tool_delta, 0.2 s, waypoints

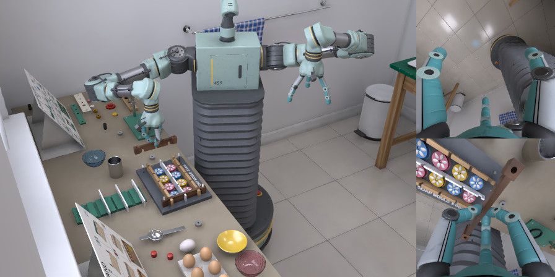R -227 1055 1524, 1 100 -2, -47 3 88, 4, tips 0 -16 146, 4 5 145, -7 5 145. L 377 845 1531, 0 100 0, -93 0 -37, 142, tips 0 82 147, 71 -41 147, -71 -41 147. Base. Camera 1200, 0 56 83, 100 1 0

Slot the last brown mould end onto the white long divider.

R484491534501500502504t500518490i480486484m520488485 L500500500 B500500500
